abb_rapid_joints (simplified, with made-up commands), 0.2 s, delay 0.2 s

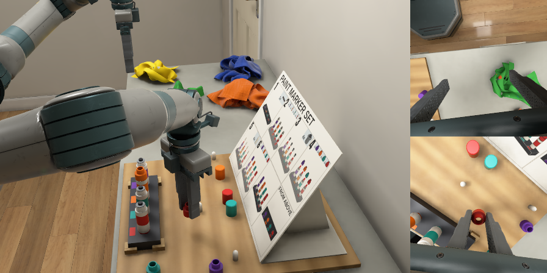R joints 118 32 -122 110 -72 67 41, 563 -159 82, 0 0 -100, 45 -89 0, 29. L joints 116 69 -87 117 -68 109 -127, 456 396 244, 0 0 -100, 0 100 0, 128. Torso joints 583. Camera 496 -974 746, 12 86 -50, 99 -16 -4
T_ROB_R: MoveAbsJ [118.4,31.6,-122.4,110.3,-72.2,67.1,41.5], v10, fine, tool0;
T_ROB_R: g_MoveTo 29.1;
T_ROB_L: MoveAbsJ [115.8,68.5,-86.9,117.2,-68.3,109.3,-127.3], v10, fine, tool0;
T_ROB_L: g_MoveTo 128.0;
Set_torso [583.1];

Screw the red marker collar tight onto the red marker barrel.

T_ROB_R: MoveAbsJ [123.9,35.6,-117.3,120.8,-69.2,72.0,28.5], v300, fine, tool0;
T_ROB_R: g_MoveTo 0.1;
T_ROB_L: MoveAbsJ [115.8,68.5,-86.9,117.2,-68.4,109.3,-127.3], v10, fine, tool0;
